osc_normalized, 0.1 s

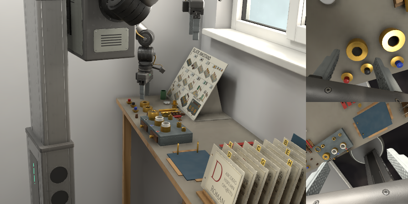R 381 -136 457, 0 0 -100, -45 -89 0, 110. L 489 435 60, 0 0 -100, -73 -68 0, 65. Base. Camera -502 -1456 701, 46 84 -30, 88 -47 3

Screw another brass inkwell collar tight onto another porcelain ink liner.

[0.000, 0.000, 0.000, 0.000, 0.000, 0.000, -1.00, 0.001, 0.000, -0.033, 0.000, 0.000, 0.000, -0.18, 0.000, 0.000, 0.000]
